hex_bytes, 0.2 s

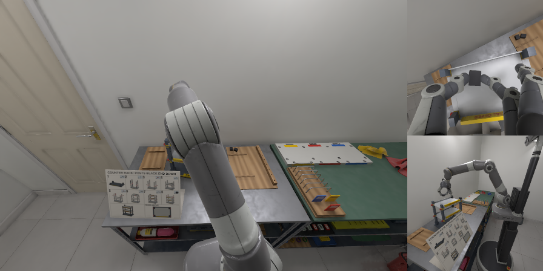R -94 500 744, 4 90 44, 88 17 -44, 21, tips 0 -24 175, 30 95 177, 0 21 178, -30 95 176. Base. Camera 906, 0 64 77, 100 0 0

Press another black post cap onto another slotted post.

72257F83192382C6A7F4780080D7F38008008008007E67F3800800800800800800
